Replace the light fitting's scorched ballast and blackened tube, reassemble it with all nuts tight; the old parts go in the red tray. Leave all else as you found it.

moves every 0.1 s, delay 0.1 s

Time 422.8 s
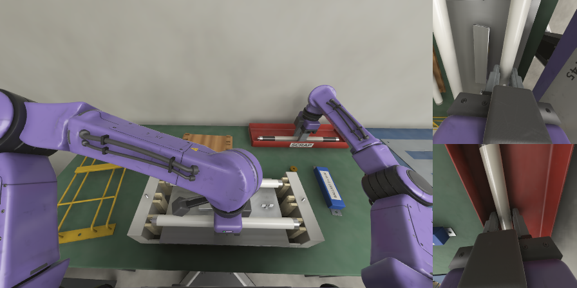C546 R597621375500600500502500600035e608581293 L507601281500600500498500400025e425535295 E500546

hold
hold
hold
R500494500 L500495501
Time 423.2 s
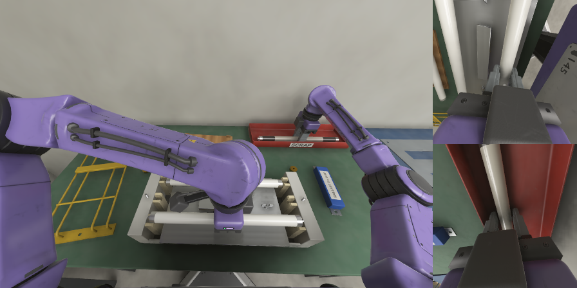C546 R597621375500600500502500600035e608581294 L507597281500600500498500400025e424533294 E500546

R500486500 L499488504e498501500
R500474500 L496482518e493503500
R500467500 L493484534
R499468500 L489490551500501500500
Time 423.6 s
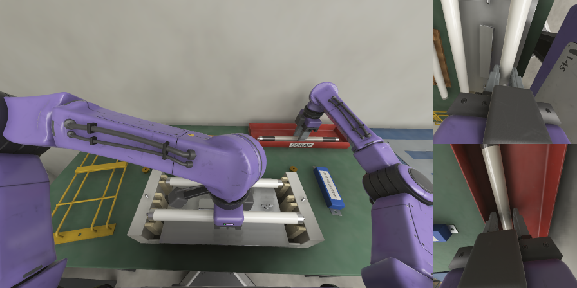C546 R597617375500600500502500600035e607579294 L506594283500600500498500400025e423533294 E500546

R499475500 L487496560
R500485500 L486500565500501500500e489519508
L486503566500501500500e493521510
L486505567e496522511
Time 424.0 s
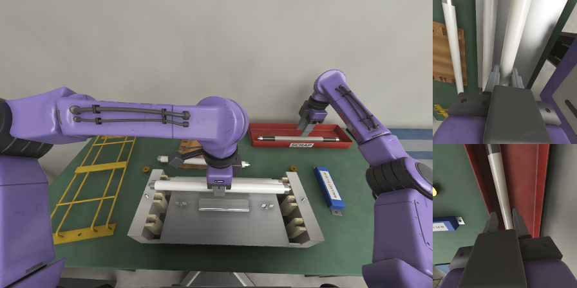C546 R597607375500600500502500600035e607574295 L503591302501600499497499400025e419537295 E500546

L486506567501502500500e500519511
L486506567e504518511
L486506567e508517511
L486506567501501501500e512518511
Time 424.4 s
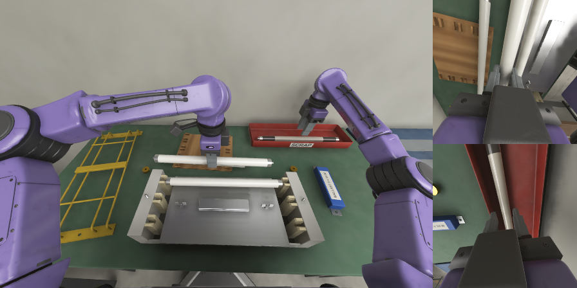C546 R597607375500600500502500600035e607574295 L498593325501600499495499400025e418544299 E500546

L486508566501501500500e516517512
L487513565501502500500e519520513
L488521562e520524513
L489533554e520528513
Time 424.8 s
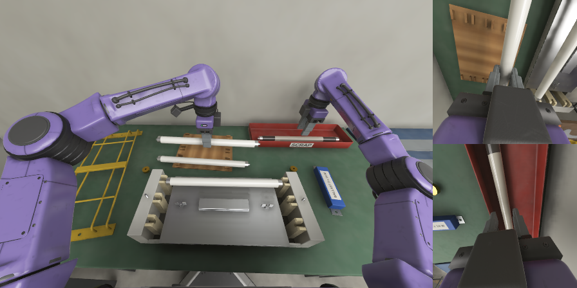C546 R597607375500600500502500600035e606574295 L493596348500600499493499400025e423551303 E500546

L491544544e517531512
L495549529501501500500e509531508
L498547516
L500536506
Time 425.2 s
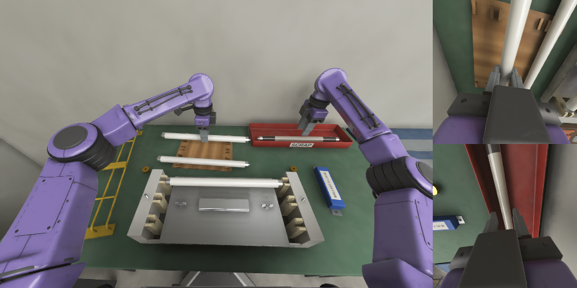C546 R597607375500600500502500600035e606574295 L489611365500600499492499400025e430563307 E500546

L500524502
L500512500501500500500
L500505499501500500511
hold
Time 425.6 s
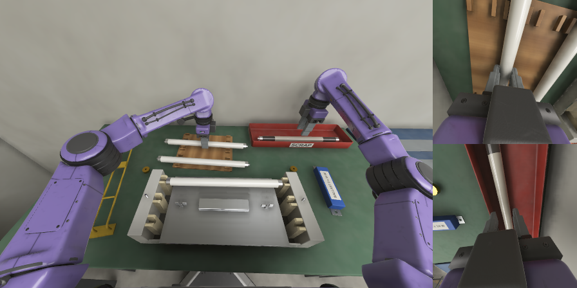C546 R597607375500600500502500600035e606574295 L489619366500600500492500400025e429566308 E500546

hold
hold
hold
hold
L500493500
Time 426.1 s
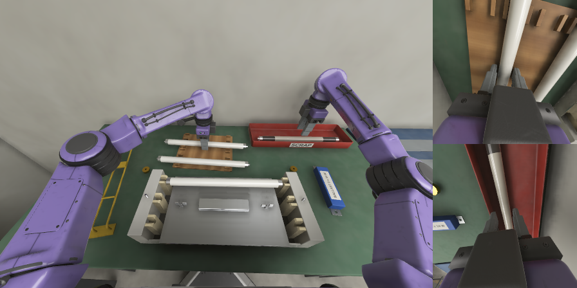C546 R597607375500600500502500600035e606574295 L489620366500600500492500400036e429566308 E500546

L501485500
L502470496
L503459490500500500504e500480497
L508455475500499500500e494476494
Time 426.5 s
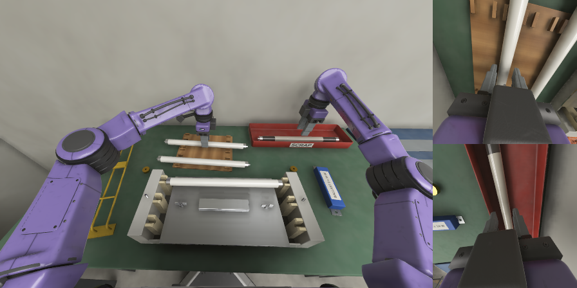C546 R597607375500600500502500600035e607574295 L490613365500600500492500400036e429563307 E500546

L512458460e489474492
L517465448500498500500e486473490
L518472441e487475490
L520479438499498500500
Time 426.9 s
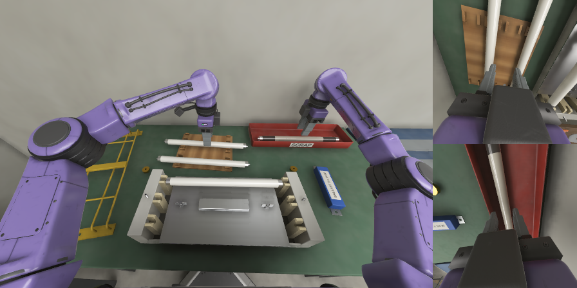C546 R597607375500600500502500600035e606574295 L494599352501600501493501400040e426555305 E500546

L520483437499498500500
L521486436499498500500e497477490
L520489435499498500500e500479490
L520498436499498500500e503484493
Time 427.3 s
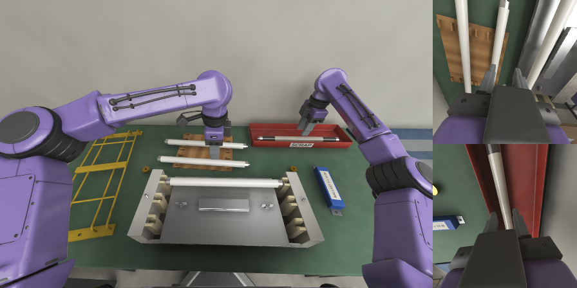C546 R597607375500600500502500600035e606574295 L501593330500600501496501400040e423546301 E500546

L518509441499498500500e505490496
L514525458e504502502
L508536476e503512507
L503536491e501516508
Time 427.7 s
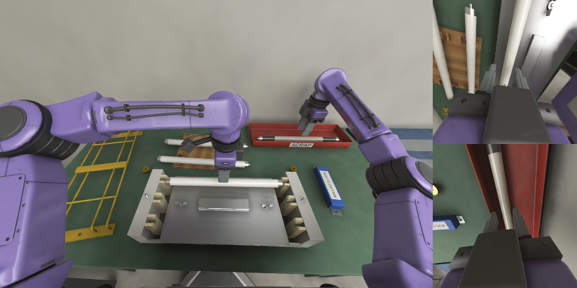C546 R597607375500600500502500600035e606574295 L507597312500600501498501400040e424542299 E500546

L501526497e500513506
L500514499
hold
hold
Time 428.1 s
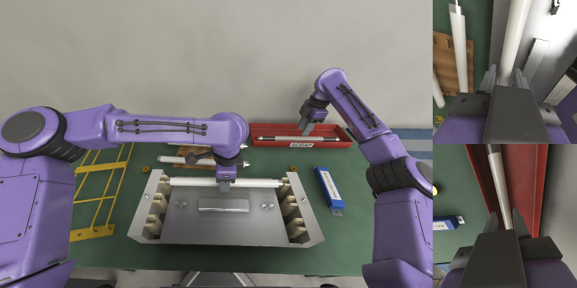C546 R597607375500600500502500600035e606574295 L508606310500600500498500400040e424546301 E500546

hold
L500500500500500500460
hold
hold
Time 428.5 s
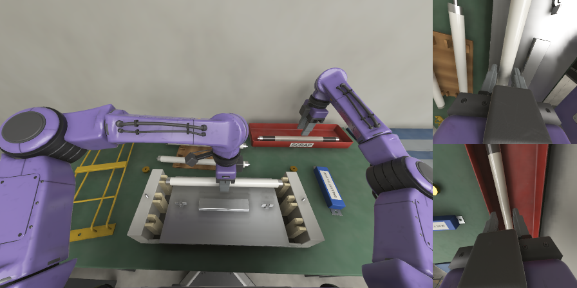C546 R597607375500600500502500600035e606574295 L508606310500600500498500400025e424547301 E500546

hold
L500499500
L500495500
L500490500
L500484500
L500480500
L500479500
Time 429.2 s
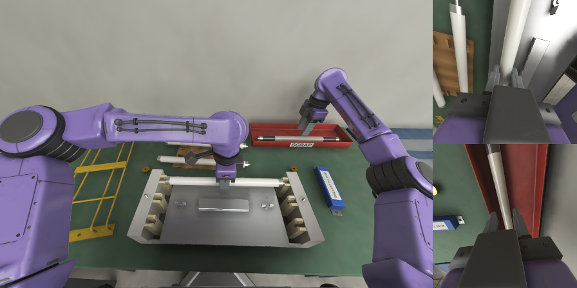C546 R597607375500600500502500600035e606574294 L507604310500600500498500400025e424545300 E500546

L500482500
L500484500
hold
hold
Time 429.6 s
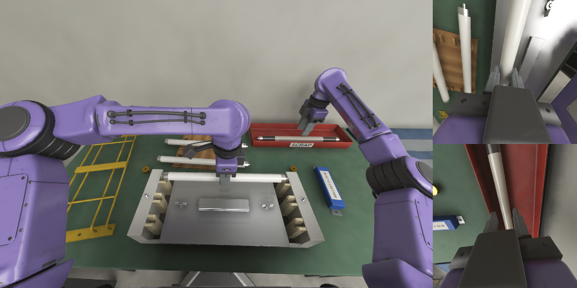C546 R597607375500600500502500600035e606574295 L508597311500600500498500400025e424541299 E500546

hold
L500500500
L500499500
L499494500
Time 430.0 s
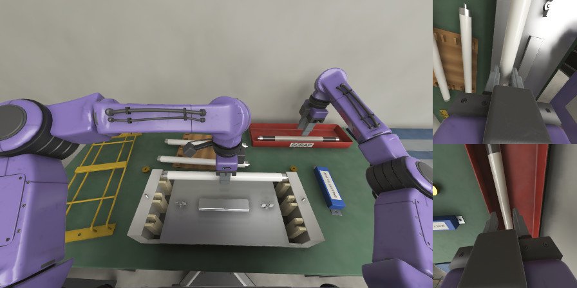C546 R597607375500600500502500600035e606574295 L508597311500600500498500400025e424541299 E500546

L498489503e499500500
L493486515
L487491528499501500500
L481498542
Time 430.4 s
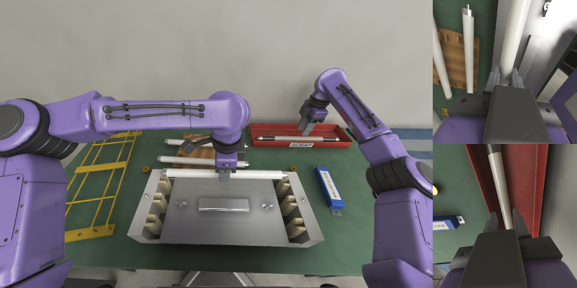C546 R597607375500600500502500600035e606574295 L507594312500600500497500400025e424541299 E500546

L477506550500502500500e491517506
L476512555501502500500e492522508
L475517555501503500500e494524509
L476520555e497523508
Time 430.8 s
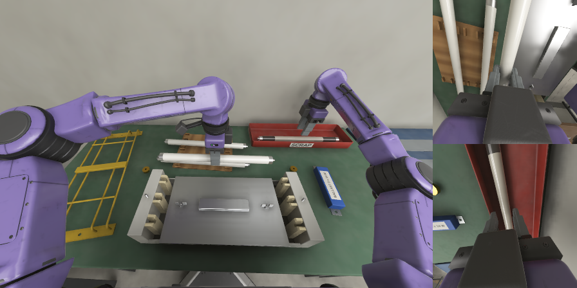C546 R597607375500600500502500600035e607574295 L499596331501600499495499400025e420548301 E500546

L476524552501502500500e498524508
L479532547501502500500e501527509
L482539540e501529509
L488542527e500527507
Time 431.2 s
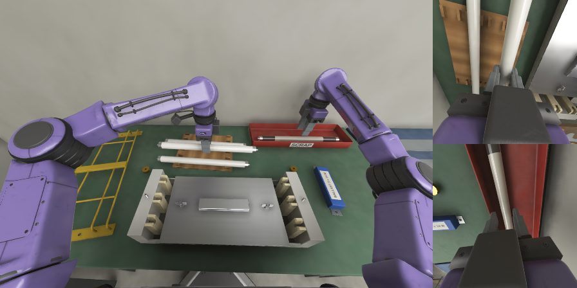C546 R597607375500600500502500600035e607574295 L492603346501600499493499400025e420555303 E500546

L494539514e499523505
L498530505
L500520500
L501510500
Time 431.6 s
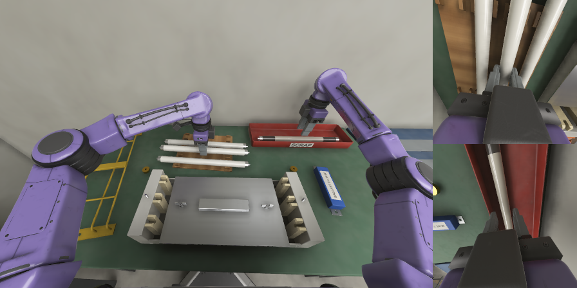C546 R597607375500600500502500600035e607574295 L489617354500600500492500400025e420563305 E500546

L500505500500501500511
hold
hold
hold
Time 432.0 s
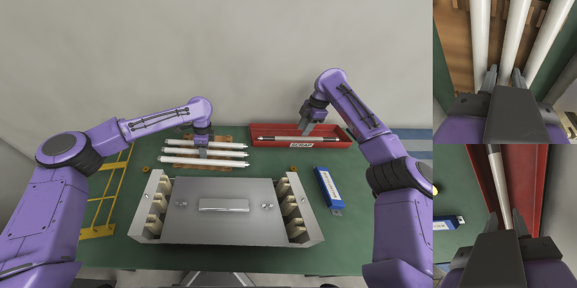C546 R597607375500600500502500600035e606574295 L489620354500600500491500400036e420564305 E500546

L500499499
hold
hold
hold
R499494498 L500494500
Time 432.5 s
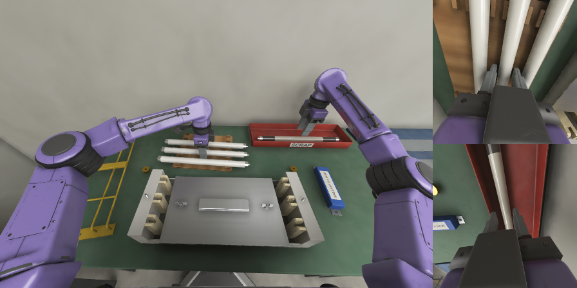C546 R597607375500600500502500600035e606574295 L489619354501600500491500400036e420564305 E500546

R497488495 L500486499
R489481485 L499472496
R481479472500500500495e518495485 L498462490500499500494e495480494
R471482460 L494461474e485478490
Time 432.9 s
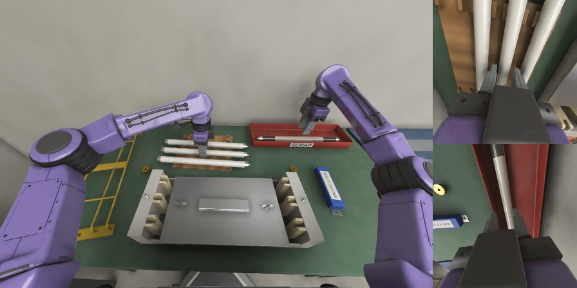C546 R595603372500600500502500600035e608572293 L488614353501600500491500400036e420562305 E500546

R466488451 L490467457500498500500e474479485
R462493446 L486479445e466482481
R461495445 L484488439500498501500e465485479
R461496444 L484495436499498501500e465489478
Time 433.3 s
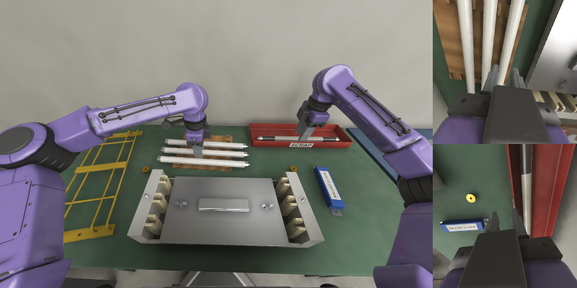C546 R581598354500600501502499600030e619571283 L484603336501600501493501400030e409553299 E500546

R461496445 L484499435499498500500e468492478
R461497445 L484501435499498500500e469493477
R461496445 L484502436499498500500e472494477
R461496445 L485502439e476494478
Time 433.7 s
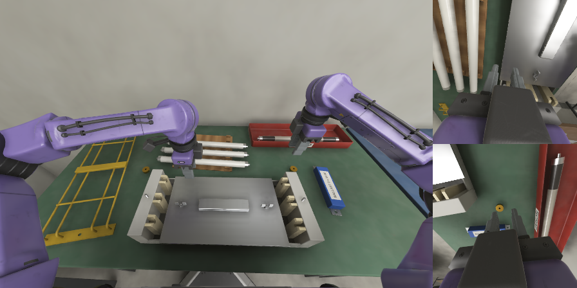C546 R568597335500600501502499600030e623568277 L479603314501600501496501400030e398551290 E500546

R461496445 L487502445499498500500e480496480
R462497446 L490501460
R462497446 L494501474
R461499446 L497501486
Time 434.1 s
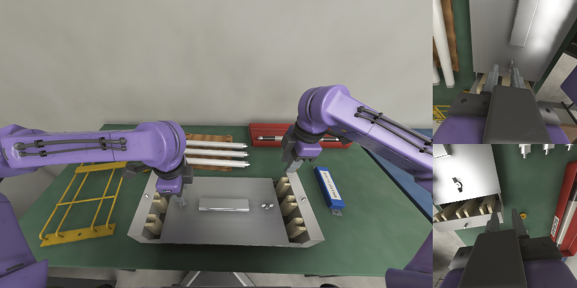C546 R556596318500600501502499600030e624566275 L475603299501600501498501400030e393549286 E500546

R462502446 L498500492
R465509451e492493510 L499500496
R470516458e492500512
R480518472
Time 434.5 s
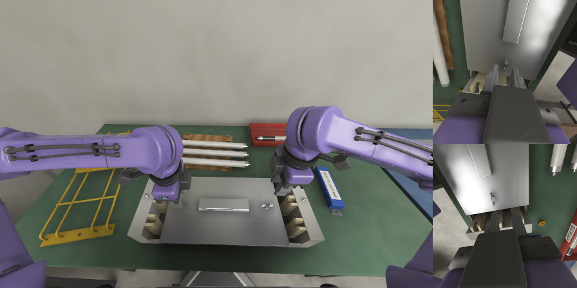C546 R544597301500600500502500600030e623562277 L475603296500600500498500400030e391549284 E500546

R489516485
R496511494
R498507498
R499503499500500500500
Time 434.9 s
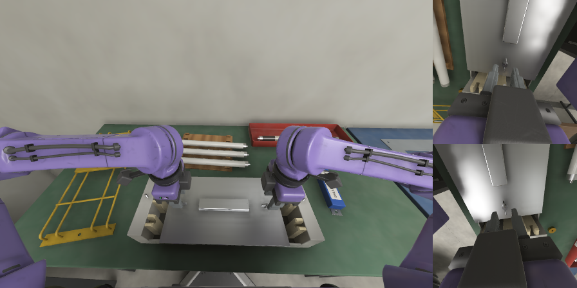C546 R540602295500600500502500600030e621563279 L475603296500600500498500400030e391549284 E500546

hold
hold
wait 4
R500507500500501500500 L500503500
R500513500 L500507500
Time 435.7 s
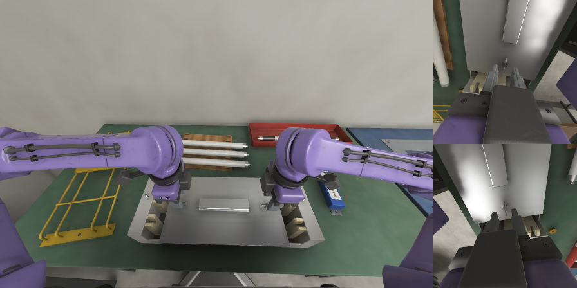C546 R540603295500600500502500600030e621564279 L475603296500600500498500400030e391549284 E500546

R500518500500501500500 L500513500
R500517500 L500516500
R500511500 L500515499
R500505500 L500512499
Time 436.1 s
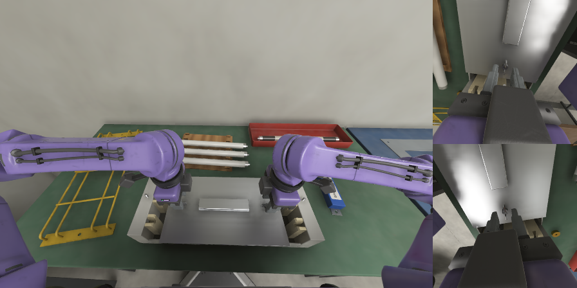C546 R540608295500600500503500600030e621566279 L475607296500600500498500400030e391550285 E500546

L500507500
hold
hold
R500500500500500500470
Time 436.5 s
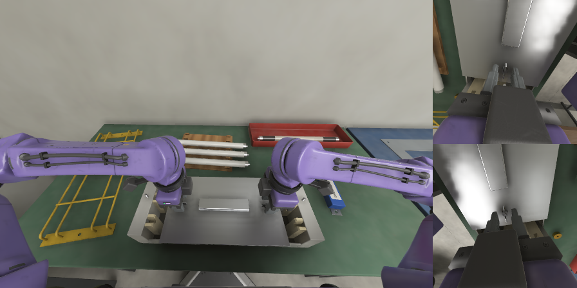C546 R540609295500600500503500600030e621567279 L475610296500600500498500400030e391552285 E500546

hold
hold
hold
R500500499500498500500 L500500499500500500470
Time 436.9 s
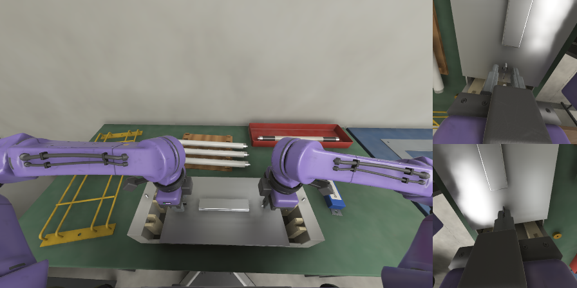C546 R540609295500600500503500600003e621567279 L475610296500600500498500400030e391552285 E500546

R500500500500488500500e500507502
R500500500500474500500 L500500500500498500500
R500500500500457500500 L500499500500486500500e500499500
R500499499500445500500 L500499500500472500500
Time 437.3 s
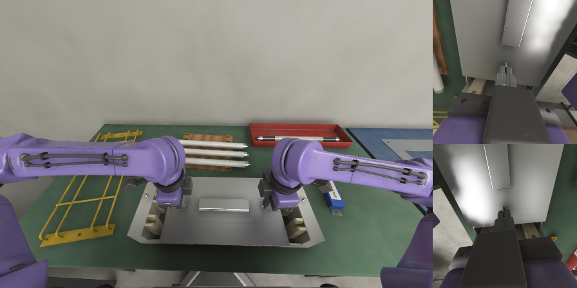C546 R540610295500600500490500600003e621568280 L475610296500600500498500400003e391552285 E500546

R500499499500439500500e497516505 L500499500500456500500
R500499499500436500500 L500499500500444500500
R500499499500436500500 L500499500500437500500e503478491
R500499499500436500500e496518505 L500499500500434500500
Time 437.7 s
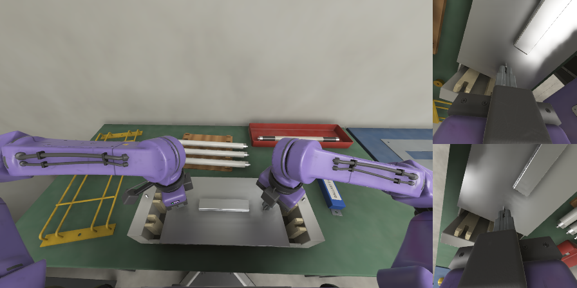C546 R540609295500600500429500571003e620573281 L475610296500600500542500409003e392548284 E500546

R500499499500436500500 L500498499500434500500
R500498499500436500500 L500498499500434500500e506477488
R500498499500435500500e498511503 L500498499500434500500
R501498499500435501500e498503500 L500498499500434500500
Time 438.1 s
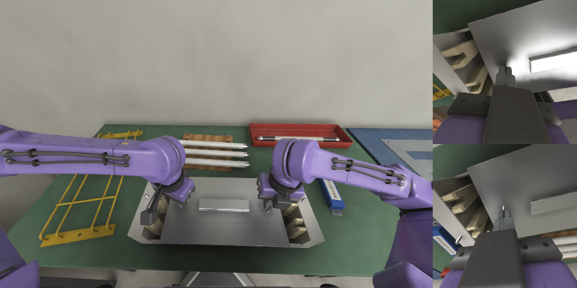C546 R540609295500600500400500491003e618581283 L475610296500600500597500476003e394538279 E500546

R501498499500436501500e502500498 L500498499500434500500
R501498499500436500500e502498499 L500497499499434500500
R501498499500436500500e500498500 L500497499499434500500
R501498499500436500500e501499500 L500497499500436500500
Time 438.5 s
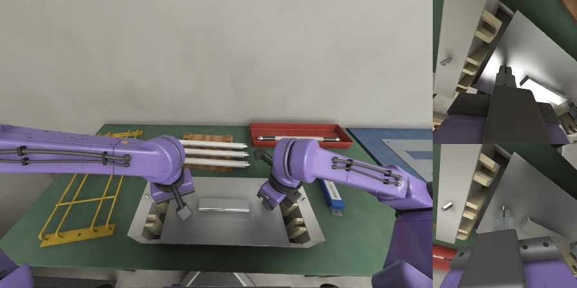C546 R540609295500600500428500430003e619581283 L475610296500600500590500544003e397532275 E500546

R502497499500436500500e500500500 L501497499500443500500
R502497499500437500500e500500500 L501497499500453500500
R502497499501444500500 L501497499500471500500
R502497500501455500500 L501497500500486500500
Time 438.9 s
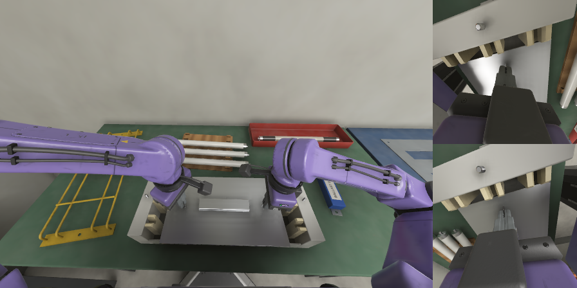C546 R540609295500600499497499400003e619581283 L475610296500600500540500591003e401524270 E500546

R502497500500472500500
R502497500500486500500
hold
hold
